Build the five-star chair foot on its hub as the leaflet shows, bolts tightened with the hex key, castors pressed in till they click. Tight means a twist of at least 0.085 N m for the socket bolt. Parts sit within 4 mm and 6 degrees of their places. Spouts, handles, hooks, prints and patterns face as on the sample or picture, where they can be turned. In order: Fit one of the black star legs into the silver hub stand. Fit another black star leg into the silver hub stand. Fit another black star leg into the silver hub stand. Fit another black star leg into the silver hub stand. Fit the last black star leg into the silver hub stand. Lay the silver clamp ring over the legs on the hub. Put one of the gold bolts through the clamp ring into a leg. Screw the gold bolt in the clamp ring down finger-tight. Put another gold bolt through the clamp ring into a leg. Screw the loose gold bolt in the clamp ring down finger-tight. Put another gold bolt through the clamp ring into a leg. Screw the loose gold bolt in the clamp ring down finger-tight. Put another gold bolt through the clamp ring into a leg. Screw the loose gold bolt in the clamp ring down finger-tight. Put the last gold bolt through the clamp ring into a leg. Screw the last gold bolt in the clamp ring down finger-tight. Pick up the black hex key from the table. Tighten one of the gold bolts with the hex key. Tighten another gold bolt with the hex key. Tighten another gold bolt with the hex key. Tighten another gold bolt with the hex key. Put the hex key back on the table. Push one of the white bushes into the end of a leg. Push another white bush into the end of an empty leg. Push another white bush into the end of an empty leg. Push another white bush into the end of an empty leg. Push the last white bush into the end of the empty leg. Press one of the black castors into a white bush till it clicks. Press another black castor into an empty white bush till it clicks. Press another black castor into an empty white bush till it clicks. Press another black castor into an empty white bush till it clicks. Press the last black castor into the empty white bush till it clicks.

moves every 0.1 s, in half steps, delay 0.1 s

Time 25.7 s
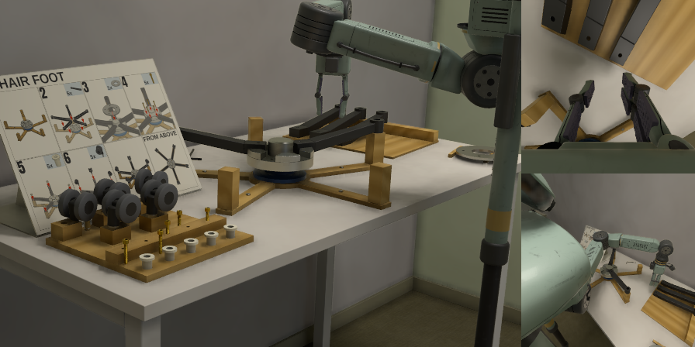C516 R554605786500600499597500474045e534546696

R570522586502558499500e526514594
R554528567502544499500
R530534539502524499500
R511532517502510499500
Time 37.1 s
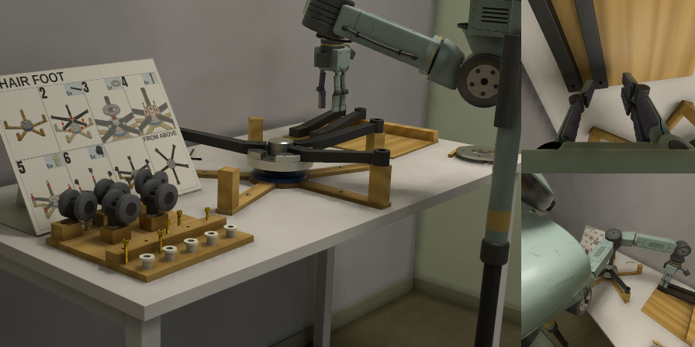C516 R554607809501600499575499434045e543541720

R502542541502484501500
R499534517
R499522502
R500510500
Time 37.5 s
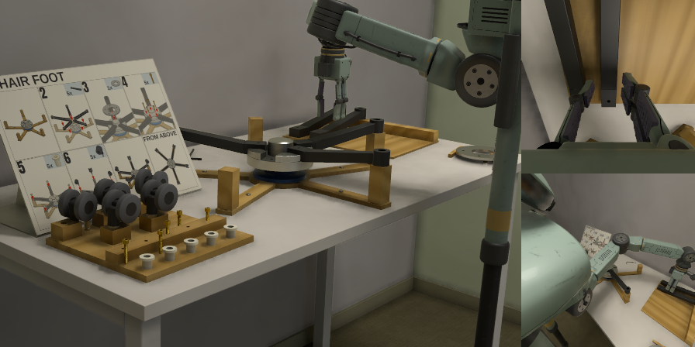C516 R554613814500600500579500439045e545545725

hold
hold
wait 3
R499510498
R501522498
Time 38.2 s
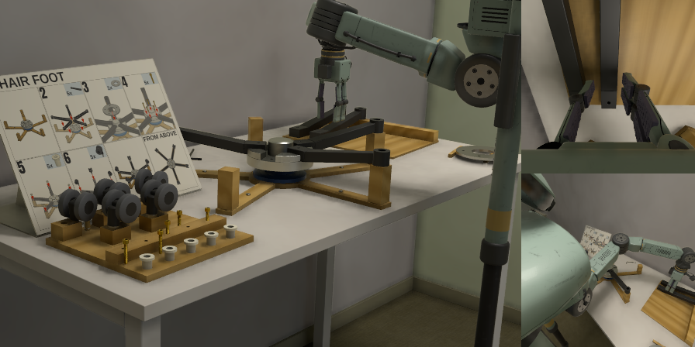C516 R554614814500600500579500439045e544545725

R501534498
R502540499
R500538500
R500530500
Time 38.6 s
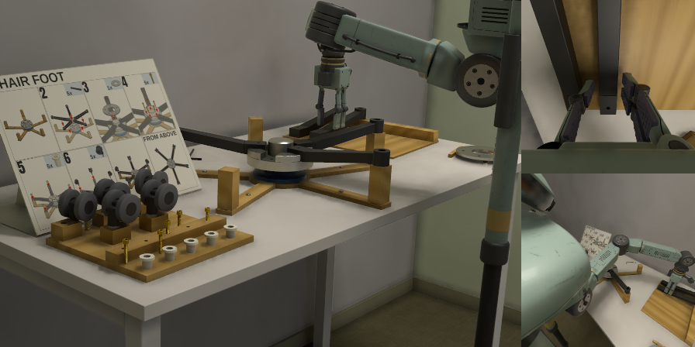C516 R554620814500600500579500439045e544547725

R500516500
hold
hold
R500500500500498500460
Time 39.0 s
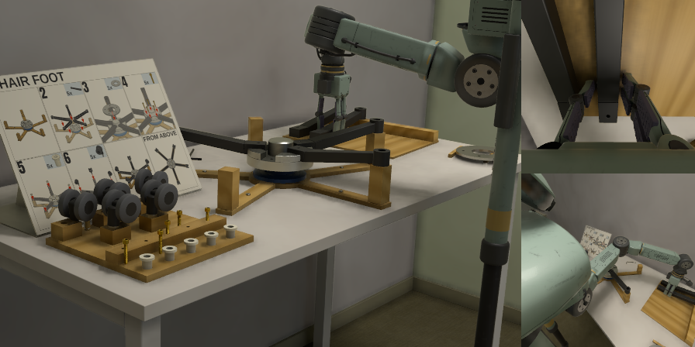C516 R555624814500600500579500439045e543549725

R500500500500498500460
R500500500500500500460
R500500500500500500460
hold
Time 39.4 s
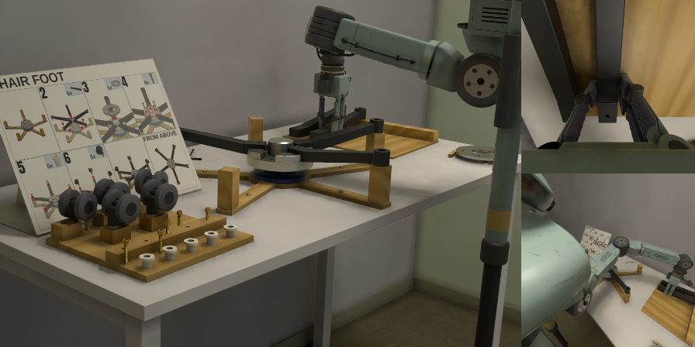C516 R555624814500600500580500440033e543549725

hold
hold
hold
hold
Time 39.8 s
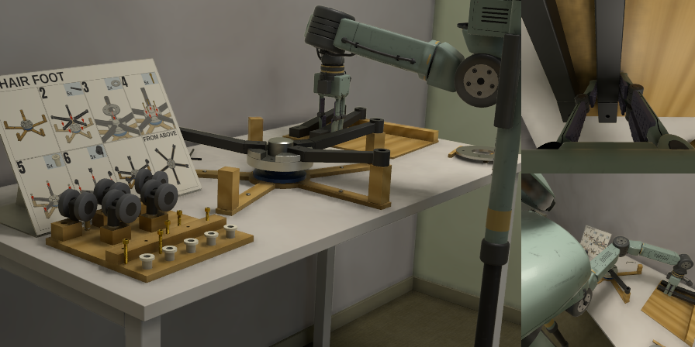C516 R555624814500600500580500440032e543549725

hold
R500486500
R499470498
R494444487500498500500
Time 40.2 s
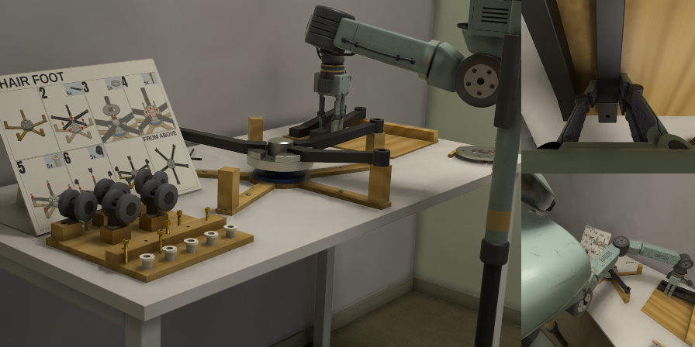C516 R555622814500600500580500440032e544549725

R484428469500492500500
R464436436499480498500
R448456403498470494500
R438474383496464493500
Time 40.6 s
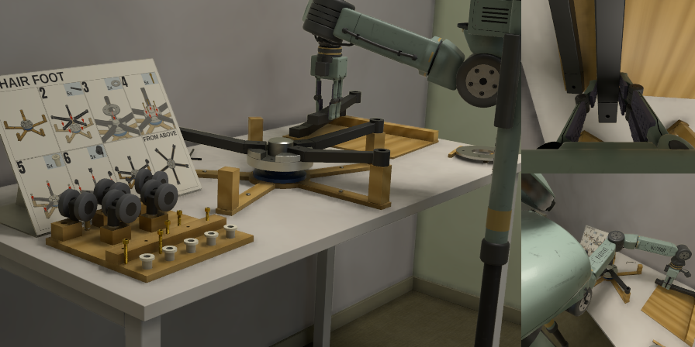C516 R550610805500600500585500447032e542542718

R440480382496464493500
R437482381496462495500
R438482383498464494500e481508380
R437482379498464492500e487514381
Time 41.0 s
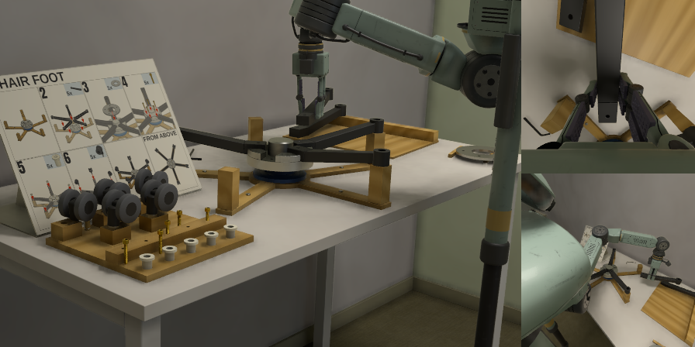C516 R536605778505600499596495474032e535538688

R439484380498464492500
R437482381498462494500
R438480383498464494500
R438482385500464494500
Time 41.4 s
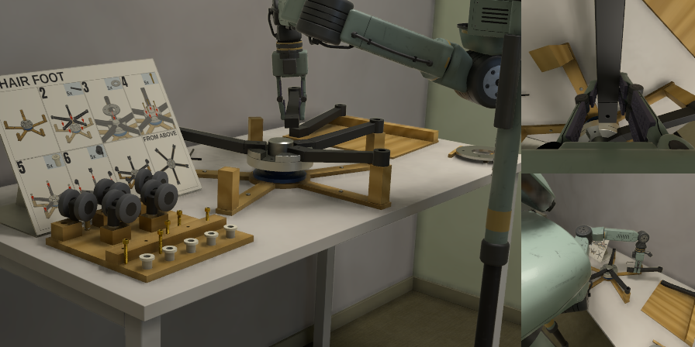C516 R523602754510600500600490499032e537537665

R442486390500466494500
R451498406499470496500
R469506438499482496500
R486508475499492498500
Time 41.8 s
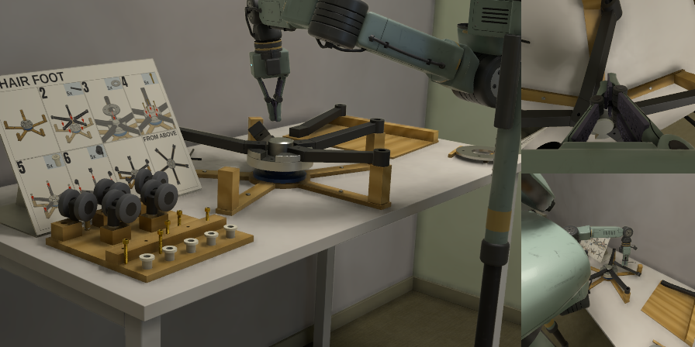C516 R513601735513599503597487519000e541538650

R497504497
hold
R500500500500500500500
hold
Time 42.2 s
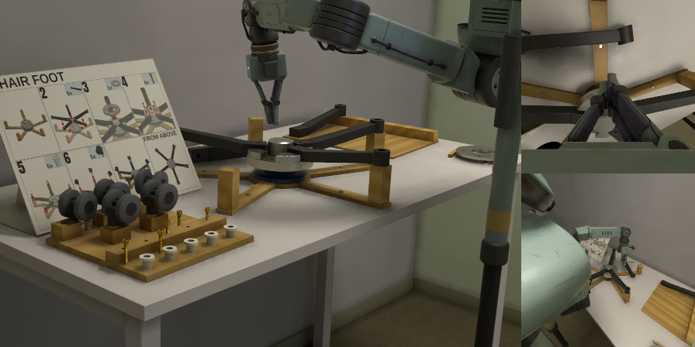C516 R513601734513599503597487520000e541538649

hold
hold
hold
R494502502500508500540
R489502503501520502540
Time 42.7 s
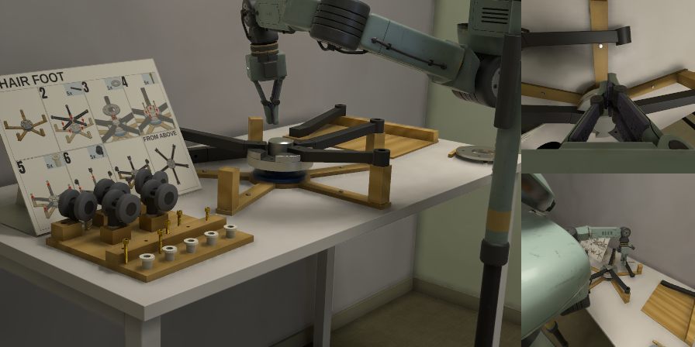C516 R513601734513599503597487520000e541538649

R475506507501540504540
R465508508504556505540
R453514512504572505536
R446514514504584507500
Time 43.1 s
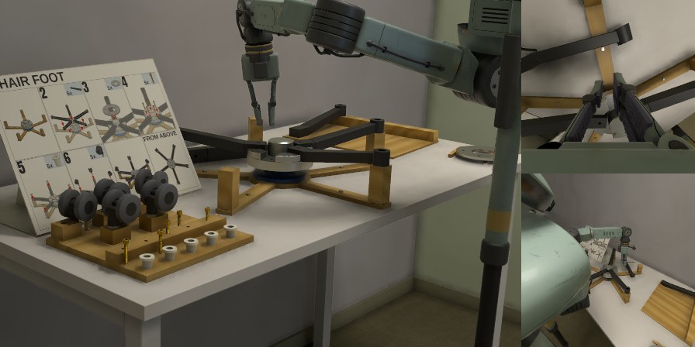C516 R508602735512599502599488495021e539541652

R442514515505590509500
R442514515505592509500
R444514515505592509500
R444516517505592509500
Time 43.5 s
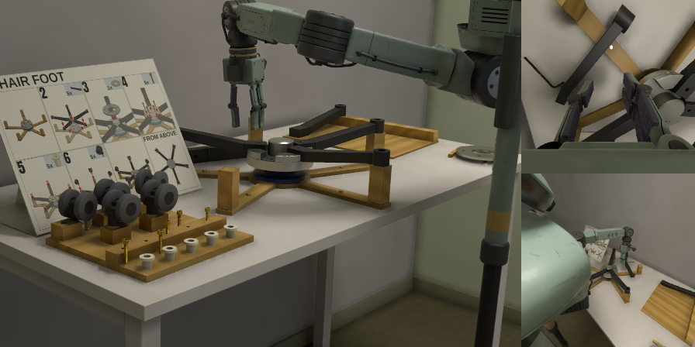C516 R495605739506600499573495432048e534548661

R453516512505580509500
R464520511504568507500
R475526507502546506500
R483532505501524504500
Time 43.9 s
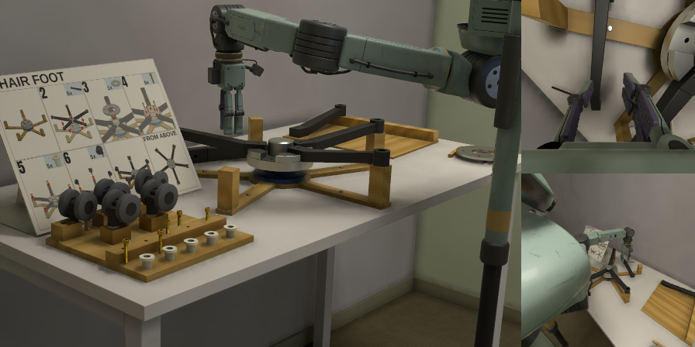C516 R487608741501600500533499406048e533552664

R490532503501508502500
R494530500
R498518501
hold
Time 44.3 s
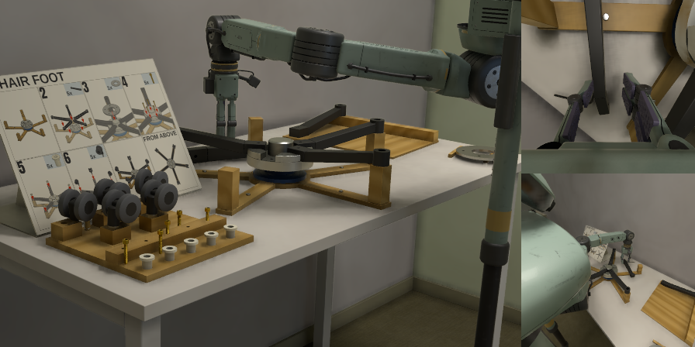C516 R484616742500600500523500403048e532555665

hold
hold
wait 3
R502506499500498500500
R504514499500496500500
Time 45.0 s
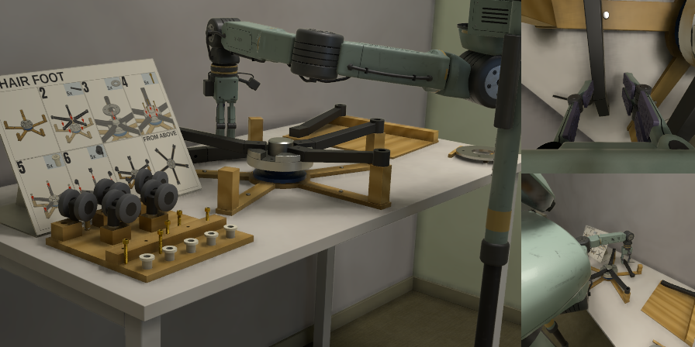C516 R484616742500600500523500403048e532555665

R503516497
R502514499
R501510502
R499506504
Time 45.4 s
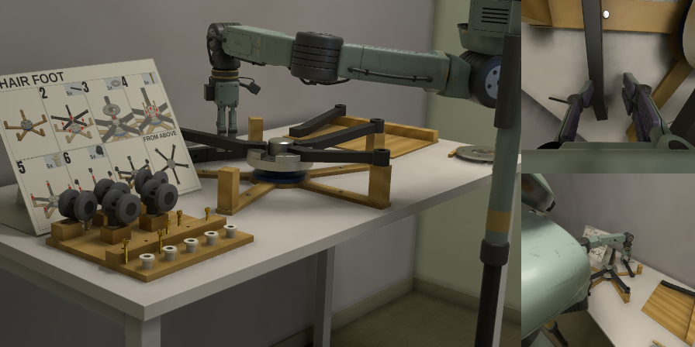C516 R485618741500600500525500403048e532557664

R498504509
R498504513
R496504516
R498504513
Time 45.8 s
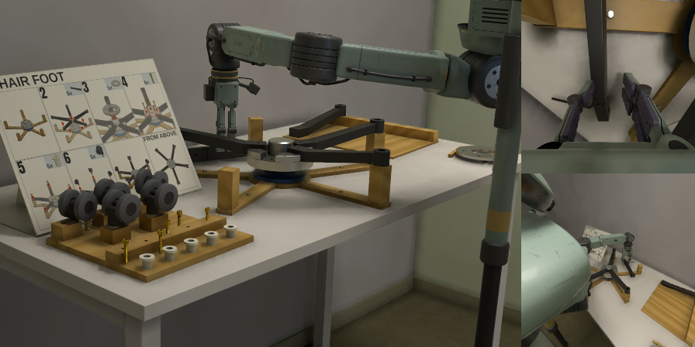C516 R484619744500600500525500403048e532557667

R498504509
hold
hold
hold
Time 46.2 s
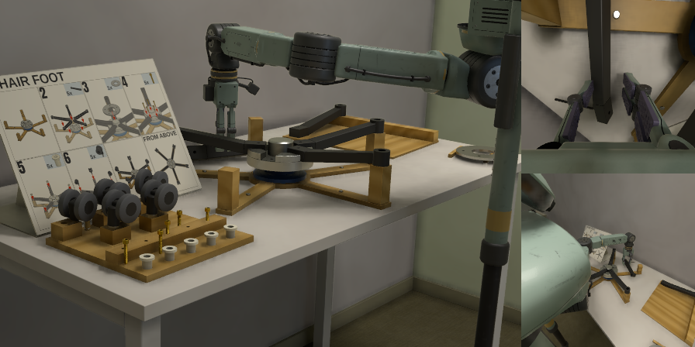C516 R484619745500600500524500403048e532557668

R499504502
R497508509
R495512512
R495512512498500499500
R498510513
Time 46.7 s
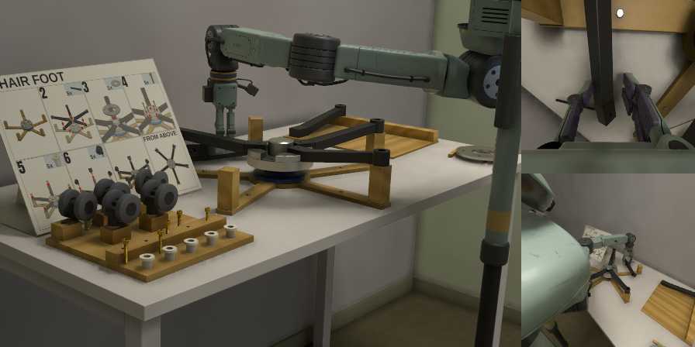C516 R484621746500600500525500403048e531558670

R498510513
R497510511
R497510511
R497508518
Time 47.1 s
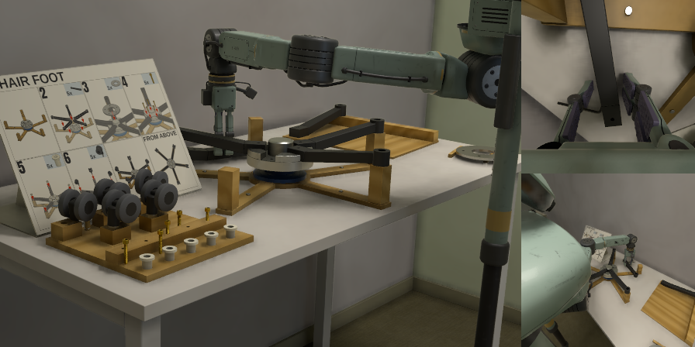C516 R483622749501600499525499403048e531559673

R496508522
R496504516
hold
hold
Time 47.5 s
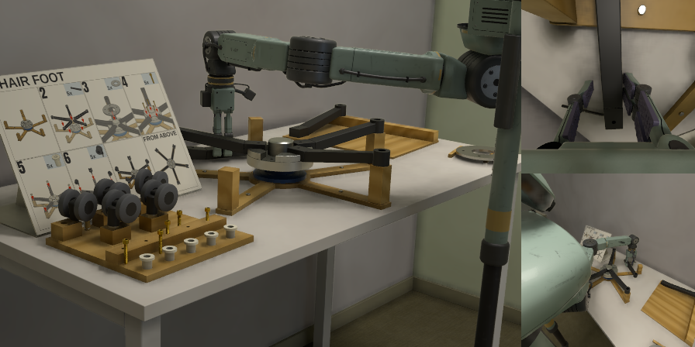C516 R482624752501600499524499403048e530560677

hold
hold
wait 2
R494502495500496506500
R491504490498492513500
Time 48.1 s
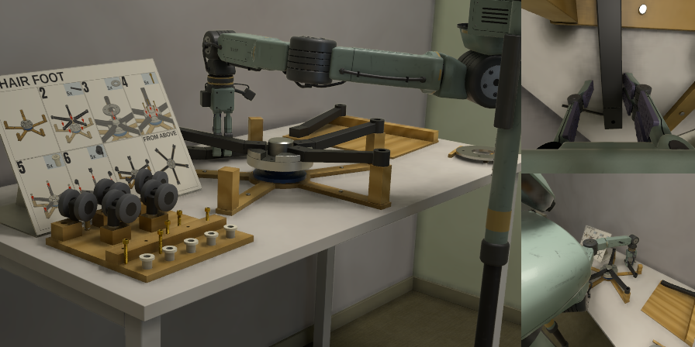C516 R482624752499600499525500403048e531560676

R488506487497492518500
R489506491497492518500
R492504494
hold
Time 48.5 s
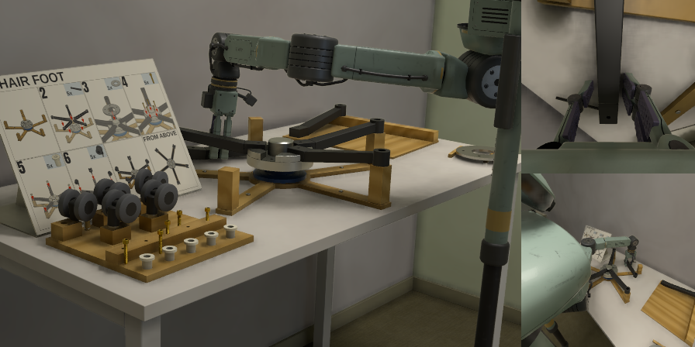C516 R480625750489599497530501405048e531558673

R499500498498500501500
R500500500498500501460
R500498500500500500460
R500500500500500500460
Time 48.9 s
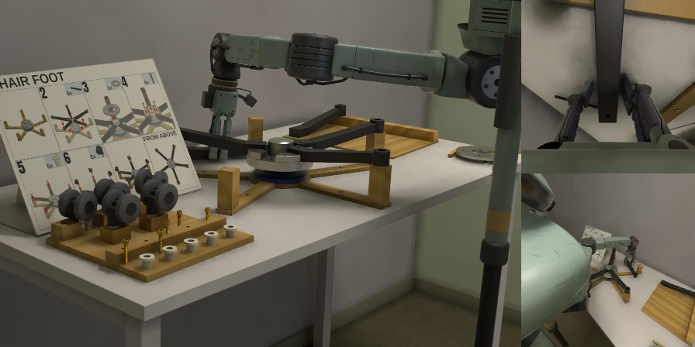C516 R480625750488599496531500405044e531558673

R500500500500500500460
R500500500500500500463
R500500500
hold
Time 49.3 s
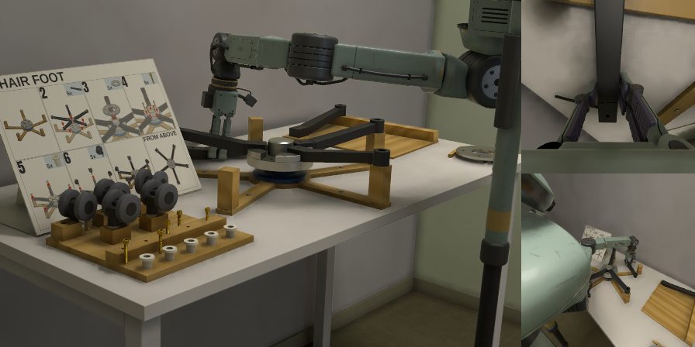C516 R480625750488599496531500405033e531558673

hold
hold
hold
hold
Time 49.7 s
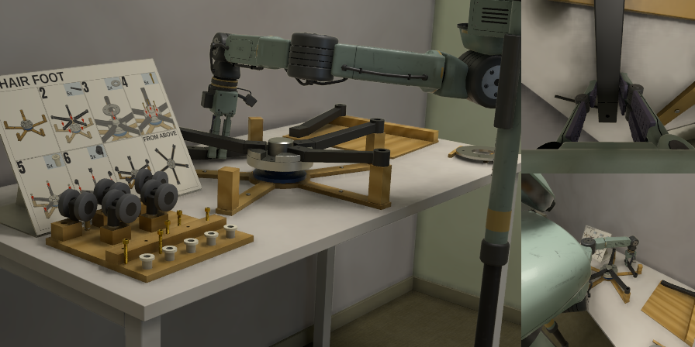C516 R480625750488599496531500405032e531558673

hold
R501488498
R501470498
R502440493
R503416491
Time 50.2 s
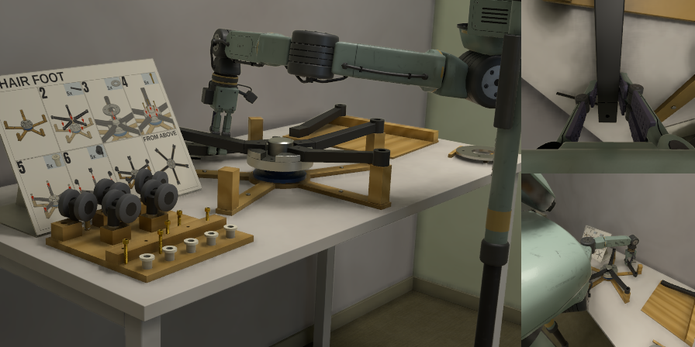C516 R480619749488599496531500405032e531555672

R506400486
R514400483499494498500
R531428478498462494500
R548464473497428490500
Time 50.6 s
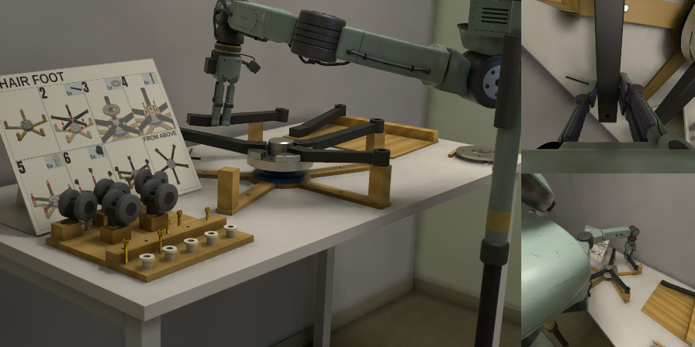C516 R482602746488599496534500406032e533547670

R562488469498408488500
R569496467500404487500
R573496466502400487500
R573496466502400485500
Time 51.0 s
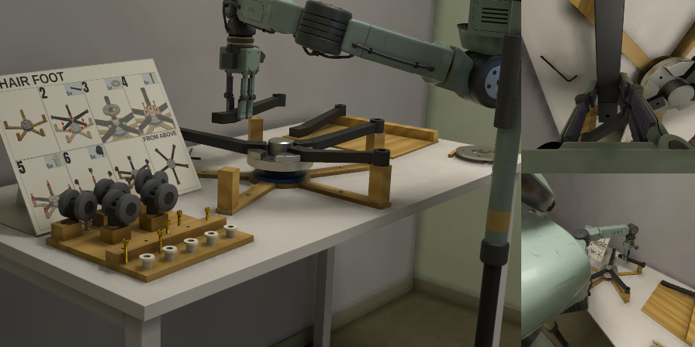C516 R495599740500600492583496445032e535543665

R568498469504406486500
R562500471507412489500
R549510477506430492500
R535520483504452493500
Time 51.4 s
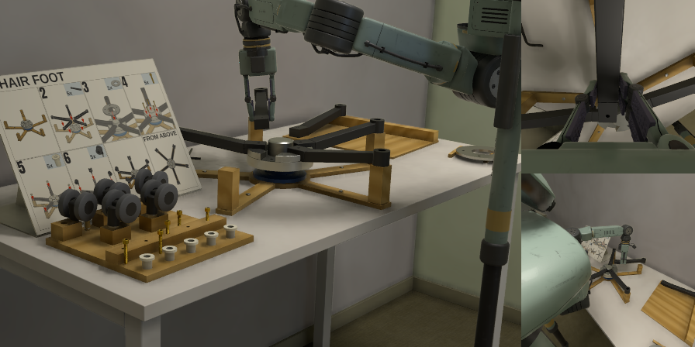C516 R509599733511599500599489511032e540540651

R519530492503476495500
R508528498
R502518499
hold
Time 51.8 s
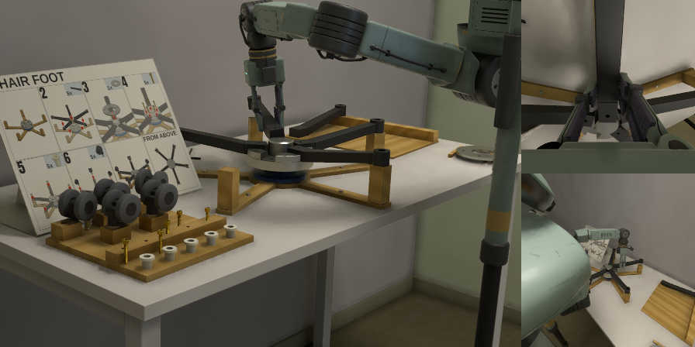C516 R512605732513599502597487521032e540542648

hold
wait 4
R500502500501498502500
R500506500
R500508500502498501500
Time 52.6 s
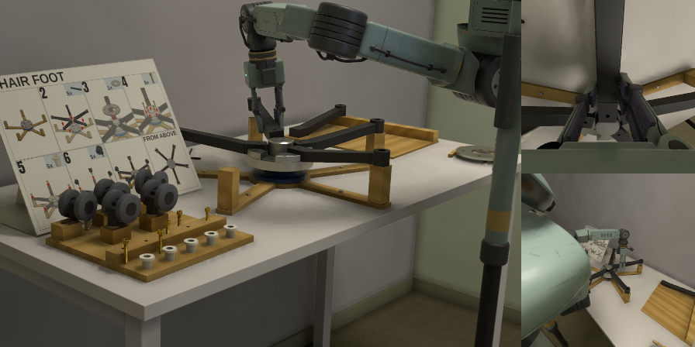C516 R512605732513599503597487522032e540542648

R500508500
R500506500
R498504501
R498502501499500504500
